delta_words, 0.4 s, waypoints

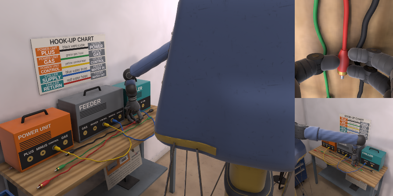R -97 705 1576, 8 99 9, -76 0 65, 11, tips 0 -18 159, 15 16 160, -15 16 160. Base. Camera 719, 0 31 95, 100 1 0

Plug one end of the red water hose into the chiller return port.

R right 12 up 37 away 7 tipaway 3 ccw 9 tipleft 2 close 11t500515491i500490494m500488494 B500500500
